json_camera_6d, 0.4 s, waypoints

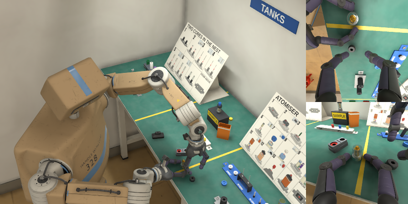R 129 279 1602, 75 -12 65, 61 49 -62, 34, tips 0 -26 146, 0 25 147. L 178 281 1526, 5 82 57, 86 -33 40, 40, tips 0 28 146, 0 -28 147. Base. Camera 1227, -1 -78 -62
{"right": {"position": [0.129, 0.279, 1.602], "rotation": [0.242, -0.862, -0.446, 0.611, 0.492, -0.620], "gripper": 0.034, "thumb": [0.000, -0.026, 0.146], "index": [0.000, 0.025, 0.147]}, "left": {"position": [0.178, 0.281, 1.526], "rotation": [-0.515, -0.466, 0.720, 0.856, -0.329, 0.400], "gripper": 0.040, "thumb": [0.000, 0.028, 0.146], "index": [0.000, -0.028, 0.147]}, "base": [0.000, 0.000, 0.000]}

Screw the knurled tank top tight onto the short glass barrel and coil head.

{"right": {"position": [0.129, 0.279, 1.602], "rotation": [0.242, -0.862, -0.445, 0.611, 0.492, -0.620], "gripper": 0.034, "thumb": [0.000, -0.026, 0.146], "index": [0.000, 0.025, 0.147]}, "left": {"position": [0.167, 0.300, 1.523], "rotation": [-0.799, -0.371, 0.474, 0.602, -0.499, 0.624], "gripper": 0.040, "thumb": [0.000, 0.029, 0.146], "index": [0.000, -0.028, 0.146]}, "base": [0.000, 0.000, 0.000]}
